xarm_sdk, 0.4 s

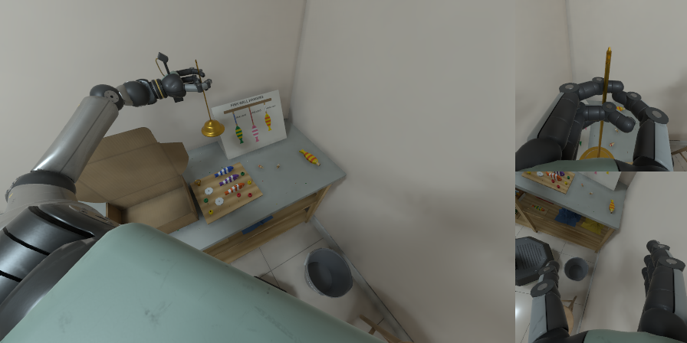R 414 -465 430, 49 57 -65, 87 -35 35, 126, tips 0 -75 145, 23 74 147, 0 74 147, -23 74 147. L 645 448 490, 78 -63 0, -63 -78 0, 0, tips 0 25 138, 23 17 124, 0 24 91, -23 18 123. Base. Head 23 52. Camera 123 30 768, 57 24 -79, 39 -92 0
right.set_servo_cartesian([413.7, -465.0, 430.0, 151.8, -42.3, 87.7])
right.set_gripper_position(850)
right.move_thumb(0.0, -75.3, 145.1)
right.move_index(23.0, 73.6, 146.7)
right.move_middle(0.0, 73.6, 146.7)
right.move_ring(-23.0, 73.6, 146.7)
left.set_servo_cartesian([644.6, 448.1, 490.1, 150.1, -89.8, -8.9])
left.set_gripper_position(0)
left.move_thumb(0.0, 25.4, 138.5)
left.move_index(23.0, 17.3, 123.5)
left.move_middle(0.0, 24.5, 90.8)
left.move_ring(-23.0, 17.9, 123.4)
base.move(0.0, 0.0, 0.0)
head.move(22.8, 51.6)

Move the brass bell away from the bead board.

right.set_servo_cartesian([413.1, -465.0, 430.3, 151.7, -42.3, 87.8])
left.set_servo_cartesian([650.2, 367.1, 444.4, 162.4, -89.4, -22.6])
left.set_gripper_position(1)
left.move_thumb(0.0, 24.9, 138.3)
left.move_index(23.0, 22.8, 117.0)
left.move_middle(0.0, 19.6, 101.7)
left.move_ring(-23.0, 22.5, 117.5)
base.move(-0.1, 0.2, 0.0)
